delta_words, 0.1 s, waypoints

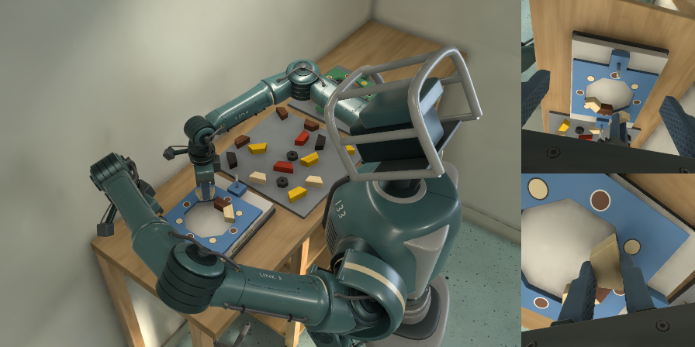R -146 1040 995, 0 100 -1, -18 1 98, 25. L -238 883 747, 17 96 23, -80 0 60, 110. Base. Camera 1139, 0 70 71, 100 0 0

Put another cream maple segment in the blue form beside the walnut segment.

R down 30 near 3 close 25 L right 1 B500500500
